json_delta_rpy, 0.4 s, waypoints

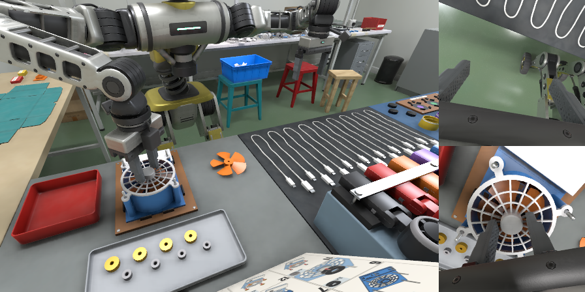R 398 -237 887, 0 0 -100, -62 79 0, 38. L 266 381 972, 0 0 -100, 0 -100 0, 110. Base. Camera 789 -259 1223, -70 38 -60, 47 88 0

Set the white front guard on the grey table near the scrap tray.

{"right": {"rotation": {"roll": 0.0, "pitch": 0.0, "yaw": -0.1}, "grip": 0.00}, "left": {"position": {"x": 0.2, "y": -0.3, "z": -0.1}}, "base": {"forward": -0.2, "left": 0.0, "turn_left": 0.0}}
